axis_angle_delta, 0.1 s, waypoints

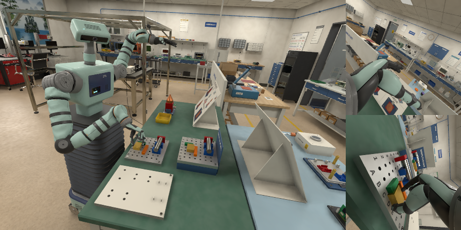R 461 -165 36, 28 -39 -88, 95 25 18, 26, tips 13 12 105, 13 64 105, 6 37 52. L 446 272 533, 88 -37 -28, -39 -92 0, 81, tips 13 10 103, 18 -89 104, 3 -89 105. Base. Camera 858 -808 548, -29 87 -41, 94 34 7

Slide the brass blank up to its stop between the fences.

right position: -0.1 -0.2 0.2; rotation: 0.63 -0.65 0.43 6.5; gripper: 2.5; thumb: 0.0 0.1 0.0; index: 0.0 0.0 0.0; middle: 0.0 -0.1 0.5
left position: 0.0 0.0 0.0; rotation: -0.26 0.96 -0.06 0.1
base: 0.0 0.0 0.0
